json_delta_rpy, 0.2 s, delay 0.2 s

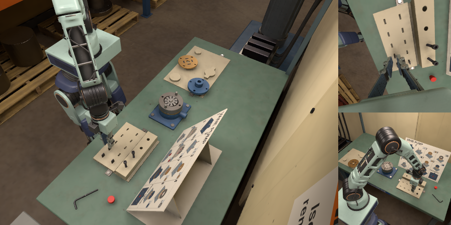R 361 -273 66, 0 0 -100, 100 -2 0, 16. Base. Camera 809 -616 924, -29 55 -78, 86 51 4

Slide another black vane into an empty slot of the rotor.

{"arm": {"position": {"x": 0.0, "y": -0.1, "z": -8.1}}}
